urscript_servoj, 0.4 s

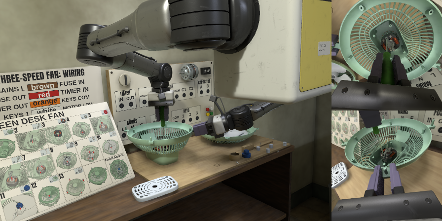R joints 38 55 -87 119 -48 -30 -79, 435 -139 133, 74 62 -26, 64 -76 0, 16. L joints 87 7 -107 82 90 -72 -151, 523 -41 189, 0 0 -100, 72 69 0, 19. Torso joints 431. Base. Camera -314 591 431, 77 -60 -20, -62 -78 -6
servoj([0.6711, 0.9666, -1.5222, 2.0818, -0.8384, -0.5208, -1.3824]) # right
rq_move(212) # right
servoj([1.5234, 0.1238, -1.8734, 1.4308, 1.5683, -1.2606, -2.6383]) # left
rq_move(202) # left
set_torso([0.431])
set_base([0.000, 0.000, 0.0000])

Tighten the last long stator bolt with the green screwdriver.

servoj([0.6712, 0.9668, -1.5219, 2.0811, -0.8396, -0.5186, -1.3812]) # right
rq_move(231) # right
servoj([1.5237, 0.1246, -1.8693, 1.4318, 1.5673, -1.2645, -2.5883]) # left
rq_move(223) # left
